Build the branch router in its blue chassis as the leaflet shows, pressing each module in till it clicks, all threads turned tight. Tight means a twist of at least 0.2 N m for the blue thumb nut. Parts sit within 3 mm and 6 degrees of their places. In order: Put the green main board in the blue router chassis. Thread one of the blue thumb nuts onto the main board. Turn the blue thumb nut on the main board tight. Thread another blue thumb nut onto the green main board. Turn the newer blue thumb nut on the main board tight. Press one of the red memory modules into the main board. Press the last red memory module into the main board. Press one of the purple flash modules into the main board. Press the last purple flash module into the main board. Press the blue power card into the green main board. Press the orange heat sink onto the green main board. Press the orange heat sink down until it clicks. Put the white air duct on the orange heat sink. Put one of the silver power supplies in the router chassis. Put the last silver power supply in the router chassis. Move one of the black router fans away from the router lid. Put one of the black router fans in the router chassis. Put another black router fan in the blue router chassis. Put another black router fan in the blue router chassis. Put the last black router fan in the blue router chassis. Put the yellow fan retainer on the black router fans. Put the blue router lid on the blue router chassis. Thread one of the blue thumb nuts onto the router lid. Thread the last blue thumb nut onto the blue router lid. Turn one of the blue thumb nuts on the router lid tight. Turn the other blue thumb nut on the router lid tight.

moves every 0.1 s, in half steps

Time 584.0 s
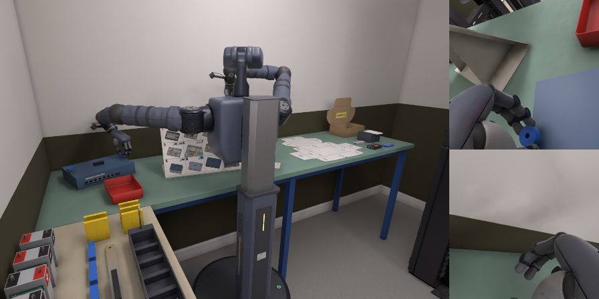C518 R506555644500600500507500600030t515524624i524569625m506569625r490540566l479539560e584512633 L364616582501600501402501522017t515470624i524438625m505438625r490457556l478458551e386551531

hold
hold
L502498496500488502500t503480494i498510497m500509496
L502498496500476502500t501494499i499503499m500503499
L502498496500456500500t500501500i500499500m500499500
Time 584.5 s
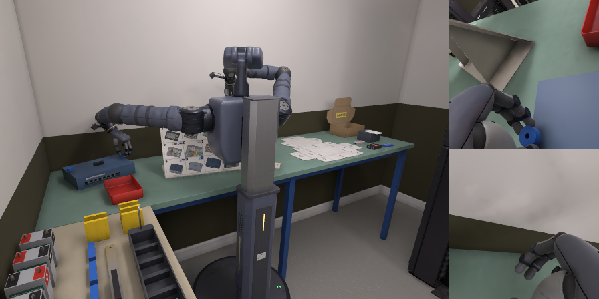C518 R506555644500600500507500600030t515524624i524569625m506569625r490540566l479539560e584512633 L364616582500600500401500514018t514471624i524438625m505438625r490457556l478458551e385551529

L500498496500434500500t501502500i500497500m500498500
L500498498500410502500t501502499i500496500m500496500e492494413
L498500498500394502500t501503500i500495500m500495500
L500500496500386500500t501503500r500501502l500501501
L500498496502386500500t501501500r500502506l501502505
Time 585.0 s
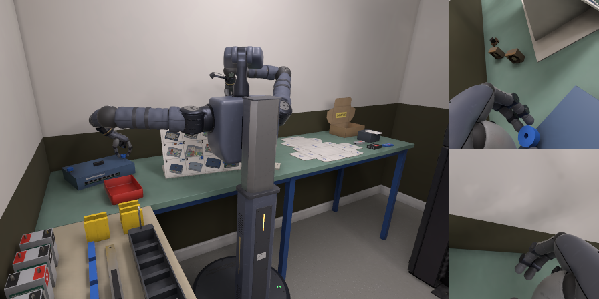C518 R506555644500600500507500600030t515524624i524569625m506569625r490540566l479539560e584512633 L364616581500600499422499438028t514475624i524432625m505432625r490457556l478459551e384551506

L500498500502392500500m501499500r500502504l500502504
L502498500502400500500r500502507
L502498500502408500500i499500500l501502503
L502498500502418500500r500500505l501501503
L502498502502424500500r500500502
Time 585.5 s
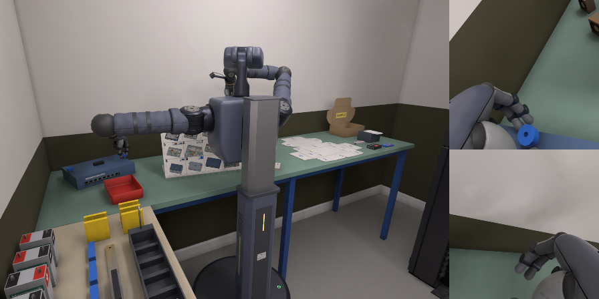C518 R506555644500600500507500600030t515524624i524569625m506569625r490540566l479539560e584512633 L364616581500600499498499400028t515475624i524431625m506431625r490460565l479462557e390555485

L500500502500426500500r500500501
L500500500500424500500l500500501
L500500500500424500500
L500498500500420502500l500500501
L500498502500414502500l500499501
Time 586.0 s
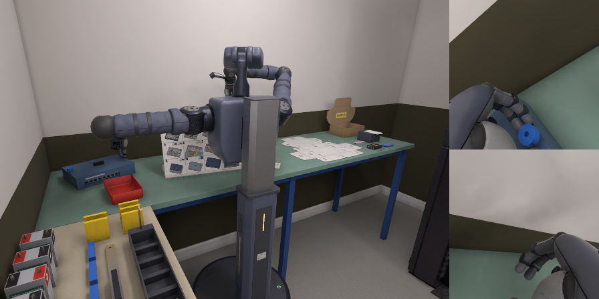C518 R506555644500600500507500600030t515524624i524569625m506569625r490540566l479539560e584512633 L364616581500600499563499423028t515475624i523431625m506431625r490460566l478462559e390555483

Re498500500 L500500502502408500500e483484551
L498500502500400500500
L496496502500392502500
L500500500498388500500
L500502500498386500500e489474613
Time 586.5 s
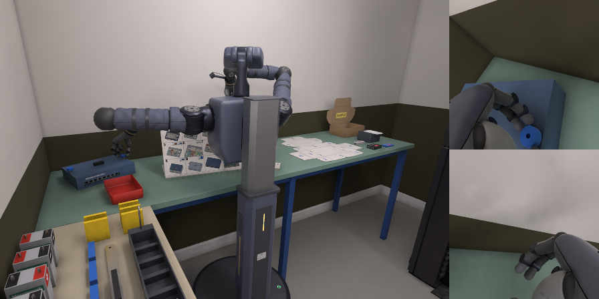C518 R506555644500600500507500600030t515524624i524569625m506569625r490540566l479539560e584512633 L364616582500600501600500505028t515475624i523431625m506431625r490460566l478461559e385550503

L500500500498386500500
L500498500498396500500
L504500500498438498500
L502500500498478498500
hold
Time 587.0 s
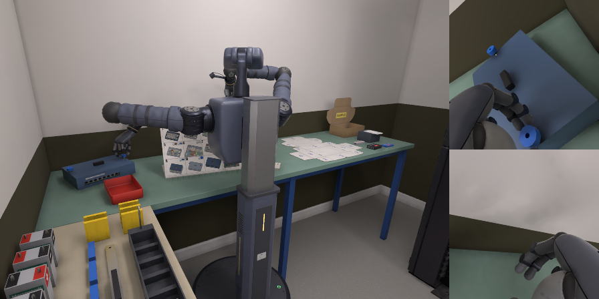C518 R506555644500600500507500600030t515524624i524569625m506569625r490540566l479539560e584512633 L364616582500600500574500568028t515475624i523431625m506431625r490460566l478461559e384548521

L500498498500500500500
L500500500500502500500t500496500i500505500m500505500
L500500500500512500500
L500500500500524500500t500496500i500505500m500505500
L500500500500546500500t500501500i500505500m500505500
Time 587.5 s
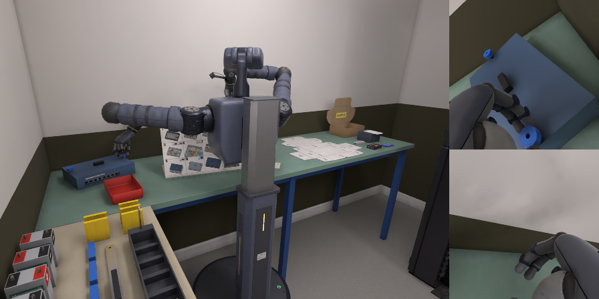C518 R506555644500600500507500600030t515524624i524569625m506569625r490540566l479539560e584512633 L364616582500600500579500561022t515472624i524435626m506436625r490460566l478461559e384548519

L500500498500568500500t500496499i500503499m500503499e500498446
L500500498500590500500t501484496i499507498m499507497r500499498l501500498
L502500500500604500500t501473491i498511496m499510495r500500497
L502500498500610500500t501472490i498512496m499512495l501499497
L500500498502610500500t501473489i498514495m500513494r500500497
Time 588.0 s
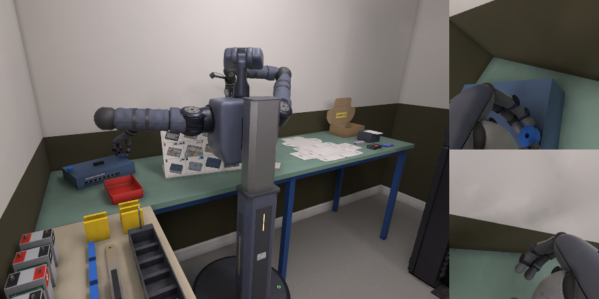C518 R506555644500600500507500600030t515524624i524569625m506569625r490540566l479539560e584512633 L364616582500600499599500483017t517470624i523437625m506437625r490460563l479461557e386552498

L500498498502604500500t500474490m500514494r500500497l501500498
L500498498502598500500l500500498
L500500498500590498500r500500497l500500498
L500500498500580498500
L500500498500576498500r500499497l500499498
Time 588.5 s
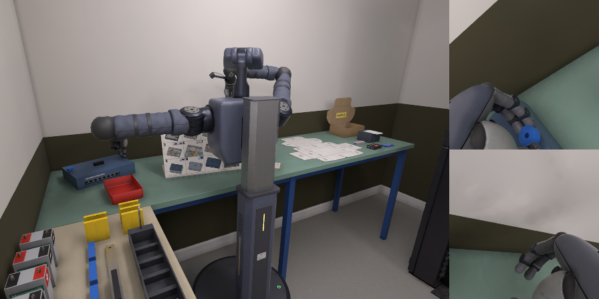C518 R506555644500600500507500600030t515524624i524569625m506569625r490540566l479539560e584512633 L364616582500600499550499414017t516470624i524437625m506437625r490460559l479460554e391556482

L500500498502574500500
L500500498502574498500
L500500498500576498500t500474490r499499498l500499498e488486529
L500500498498580498500
L500498498500584500500
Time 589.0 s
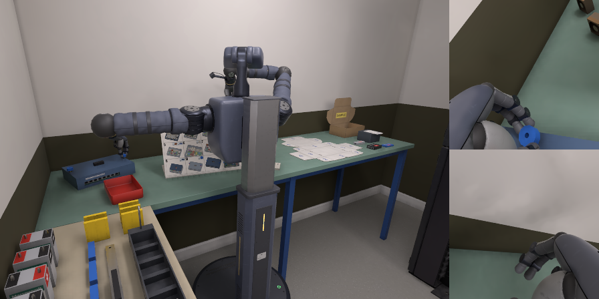C518 R506555644500600500507500600030t515524624i524569625m506569625r490540566l479539560e584512633 L364616582499600499482499402017t516469624i524437625m506437625r490458556l478458551e389554488

L500498498500592498500r500498499
L500498500500602498500
L502498500500610498500e483490613
L502498500500612500500t500475491
L502498500498612500500t500482494i499509497m500511495
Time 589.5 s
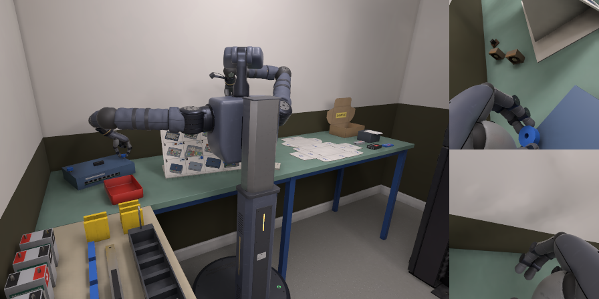C518 R506555644500600500507500600030t515524624i524569625m506569625r490540566l479539560e584512633 L364616582500600501410500456017t515470624i523438625m506437625r490457556l478458551e384552512

L502498498498612500500i499510497e507498615
L502498498498598500500
L502498498500558500500t501479493
L502498498t501481494i498508498m499510496
Lt501478492i498509497m499511495
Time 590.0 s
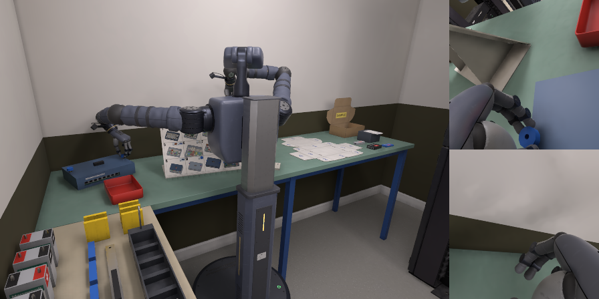C518 R506555644500600500507500600030t515524624i524569625m506569625r490540566l479539560e584512633 L364616582500600501402500522018t514471624i524439625m506437625r490457556l478458551e385552530

Lt502475491i498510496m499512494
L502498500498496500500t501483495i499507498m500508497
L502498500498488500500t501496499i500501499m500502499
L502498498500474500500t500501500i500499500m500499500
L500500498502452500500t500502500i500497500m500498500
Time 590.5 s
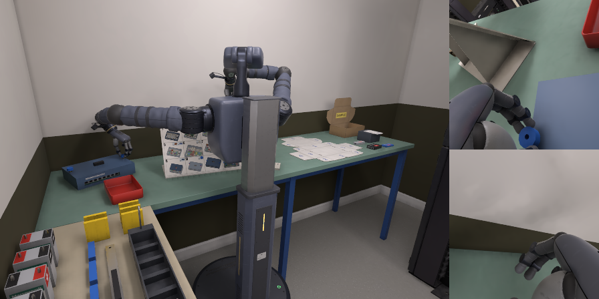C518 R506555644500600500507500600030t515524624i524569625m506569625r490540566l479539560e584512633 L364616582500600500401500512020t514472624i524438625m506436625r490457556l478458551e385552528

L500500500500430500500t501503500i500496500m500497500e494496437
L500500500500408500500t501503500i500496500m500497500
L500500500500394500500
L500498498502388500500t500501500i500497500m500498500r500502504l500502504
L500498498502390500500t501500500l500501503
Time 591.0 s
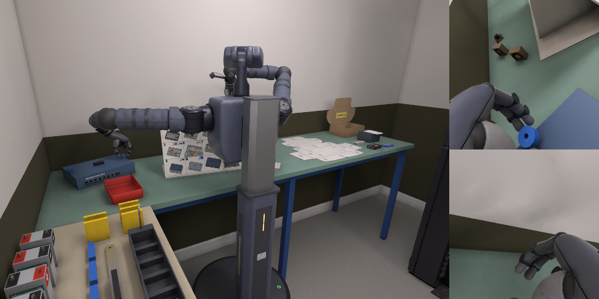C518 R506555644500600500507500600030t515524624i524569625m506569625r490540566l479539560e584511633 L364616582500600499425499434028t514476624i524433625m506432625r490457556l478459551e385553504

L500498500502396500500r500502507l501502506
L502498500502404502500r500500504
L502500500500412502500r500500502l500500503
L502500500500420500500r500500502l500500502
L500498502502424500500r500500502l500500502
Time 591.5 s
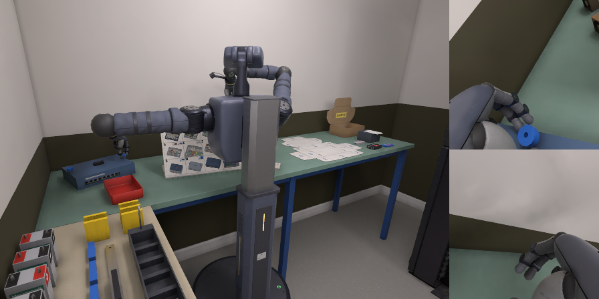C518 R506555644500600500507500600030t515524624i524569625m506569625r490540566l479539560e584511633 L364616581500600499501499400029t515476624i524431625m506432625r490459563l478460558e390555485

L500498500502424500500
L500500500500424500500r500500502
L500500500500424500500
L500500502500420500500r500501501
L498500502500414500500r500501501
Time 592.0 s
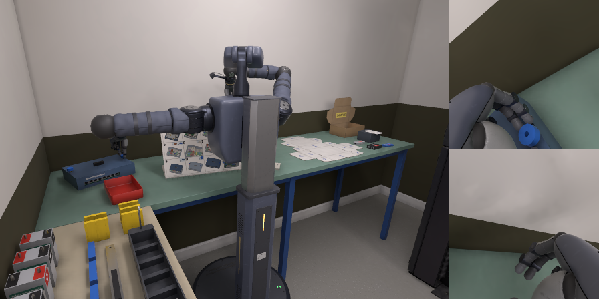C518 R506555644500600500507500600030t515524624i524569625m506569625r490540566l479539560e584511633 L364616581500600500566499424029t515475624i524431625m506432625r490459566l478461559e390555484

Re500500498 L498500502500406500500e480488555
L498500502500398500500
L498496502500390502500
L500500500498386500500e483478611
L500500500498386500500
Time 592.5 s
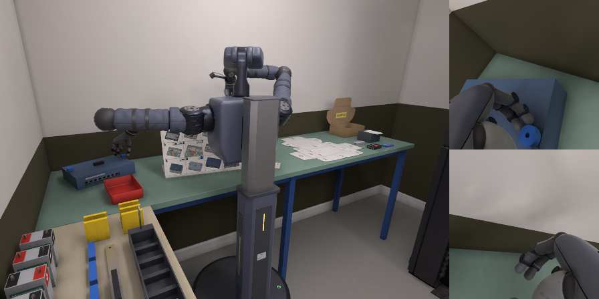C518 R506555644500600500507500600030t515524624i524569625m506569625r490540566l479539560e584512633 L364616582500600501600499509029t515475624i524431625m506432625r490460566l478461559e385551504

L500498500498386500500
L502500498498404500500
L502500500498446500500
hold
L500500498
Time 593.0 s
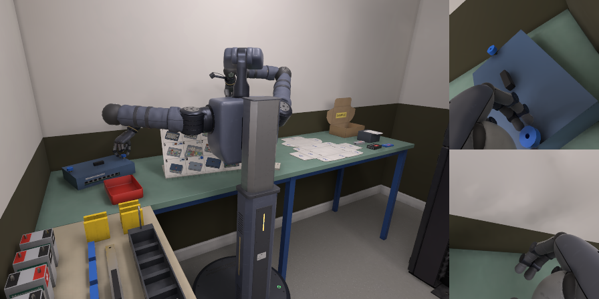C518 R506555644500600500507500600030t515524624i524569625m506569625r490540566l479539560e584512633 L364616582499600501573500568029t515475624i524431625m506432625r490460566l478461559e384550521

hold
hold
L500500500498510498500t500498500i500501500m500503500
L500500500500524498500t500495500i500504500m500505500
L500500500500544500500m500505500e498494466
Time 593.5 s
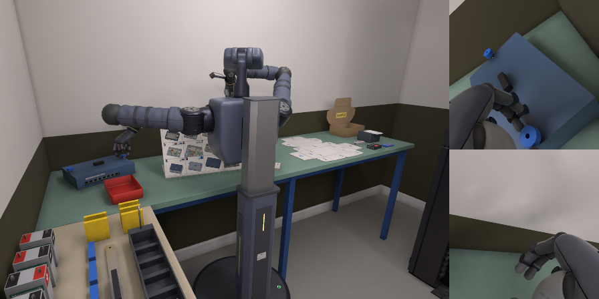C518 R506555644500600500507500600030t515524624i524569625m506569625r490540566l479539560e584512633 L364616582500600500579500561025t515474624i524433625m506434625r490460566l478461559e384550519

L500500498500566500500t500496500i500504500m500505500
L500498498500588500500t500501500i500504500m500503500
L500500498500604500500m500500499
L500500500502610500500t500494499i499501500m500503499
L502500500502610500500t501483496i499506498m500507497r500500498l501500498
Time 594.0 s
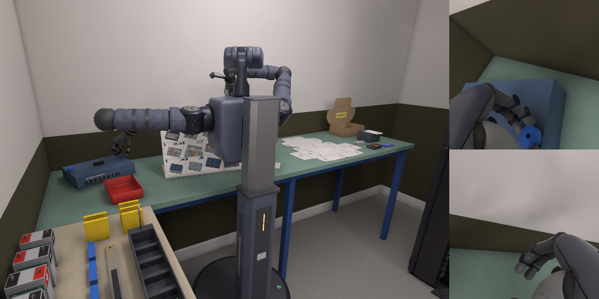C518 R506555644500600500507500600030t515524624i524569625m506569625r490540566l479539560e584512633 L363616581500600500599500485021t516473624i524436626m506437625r490460566l478461559e386552498

L504500500502604500500t502473491i498512496m500512495r500500497
L502498500500598500500t502473490i498515495m499513494l501500497
L502500500500590498500t502474490i498516495m499515494r500500497
L502500500502582498500r500500497l500500498
L502498500502576500500r500500497l500500498
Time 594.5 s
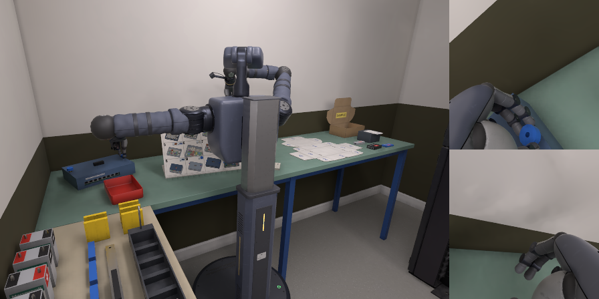C518 R506555644500600500507500600030t515524624i524569625m506569625r490540566l479539560e584511633 L363616581500600499552500414016t516469624i525436625m505439625r490460562l479461556e391555482

L504498500500574500500r500500497l500500498
L504500500500574498500
L504500500500576498500m500514493r500499497l500499498
L504498498500580500500
Re498500500 L504498498500586500500e482486555
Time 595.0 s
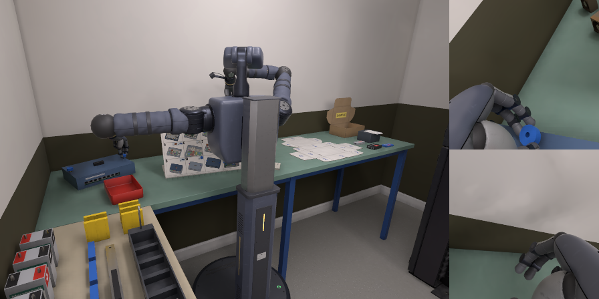C518 R506555644500600500507500600030t515524624i524569625m506569625r490540566l479539560e584511633 L363616582499600500485500401016t516469624i525436625m505439625r490460558l479460553e389555487

L504498500498592498500r500499498l500499498
L504498498498602498500
L504498498498610500500t501478492i497512495m501512494
L504498498500612500500t501481493i497511496m501511495r499498499e491494614
L504498496498612500500t502478492i497512496m500512494l500499500
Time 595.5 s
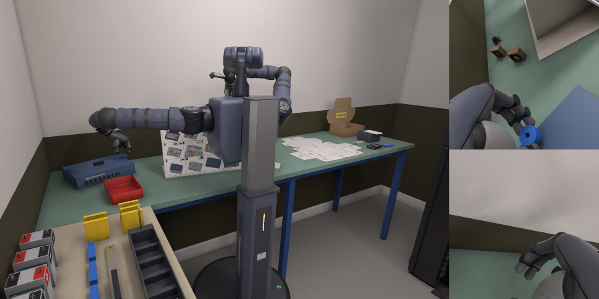C518 R506555644500600500507500600030t515524624i524569625m506569625r490540566l479539560e584512633 L363616582500600501411500454017t515470624i524437625m506439625r490458556l478459551e384552511

L502498496498614500500t502475491i497513496m499513494
L502496496498604500500t503473489i498514495m500514493e512496597
L502496496498562500500
Lt503476491i498512496m500512494
L500496494500502500500t503473489i497513495m499514493
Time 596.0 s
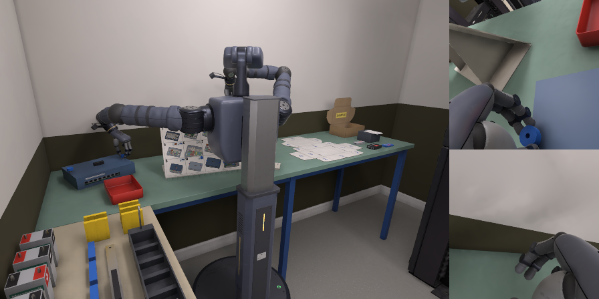C518 R506555644500600500507500600030t515524624i524569625m506569625r490540566l479539560e584511633 L364616582500600500402500522017t515470624i525437625m506439625r490457556l478458551e385552531

hold
hold
L502498498500490502500t503480494i498509498m500510496
L502498498500476502500t501494499i500503500m500503499
L500498496500454500500t500501500i500499500m500499500
